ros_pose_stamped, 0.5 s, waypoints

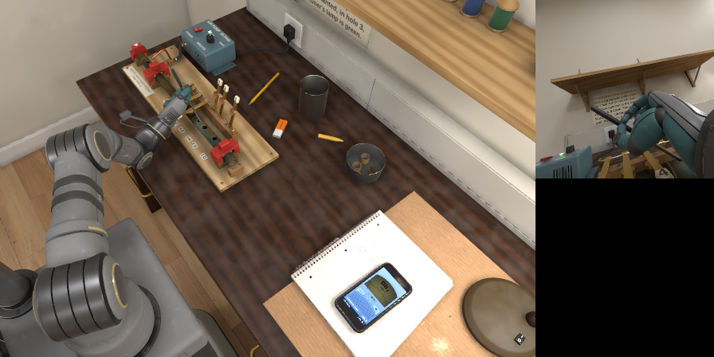R 462 476 108, 73 68 -12, 59 -53 61, 0, tips 14 30 91, 16 45 92, 6 37 53. Base. Camera 157 -303 884, 33 45 -83, 80 -60 0
pose: {position: {x: 0.4618, y: 0.4756, z: 0.1085}, orientation: {x: -0.569, y: -0.485, z: -0.663, w: 0.030}}
gripper: {position: 0.0000}
thumb: {thumb_x: 0.0145, thumb_y: 0.0299, thumb_z: 0.0908}
index: {index_x: 0.0157, index_y: 0.0446, index_z: 0.0922}
middle: {middle_x: 0.0057, middle_y: 0.0374, middle_z: 0.0525}
base: {forward: 0.0000, left: 0.0000, turn_left: 0.000}

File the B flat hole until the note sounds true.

pose: {position: {x: 0.4621, y: 0.4765, z: 0.1135}, orientation: {x: -0.588, y: -0.461, z: -0.665, w: -0.011}}
thumb: {thumb_x: 0.0169, thumb_y: 0.0449, thumb_z: 0.0818}
index: {index_x: 0.0197, index_y: 0.0295, index_z: 0.0809}
base: {forward: 0.0000, left: -0.0004, turn_left: 0.000}
